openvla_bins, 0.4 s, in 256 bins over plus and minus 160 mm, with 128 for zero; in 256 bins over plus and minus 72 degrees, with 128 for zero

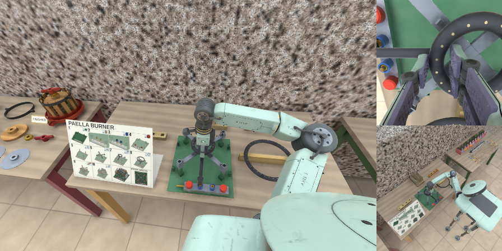R 66 117 775, 3 70 71, 12 -71 69, 27. Base. Camera 785, -3 -70 -72

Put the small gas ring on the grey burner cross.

128 137 138 128 128 128 0 128 128 128
